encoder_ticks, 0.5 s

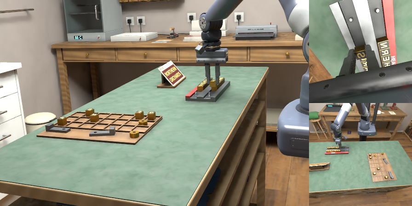R joints 34 48 77 -3 53 53, 481 -298 920, 0 -6 -100, 100 8 0, 23. Torso joints 541. Base. Camera 13 1096 1243, 45 -86 -26, -89 -45 -6
2436,2594,2927,2009,2649,2656,23,541,0,0,2048

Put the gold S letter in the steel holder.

2440,2618,2927,2008,2624,2655,0,541,0,0,2048
